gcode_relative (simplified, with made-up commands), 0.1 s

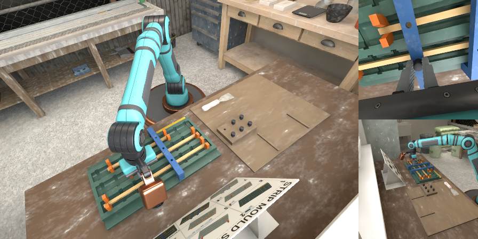R 497 -715 77, 0 0 -100, 36 93 0, 16. Base. Camera 822 -851 695, -45 50 -74, 80 59 -9

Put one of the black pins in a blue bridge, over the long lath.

G91 G1 X-0.5 Y-0.2 Z-0.3 A0.0 B0.0 C0.0 S30.1
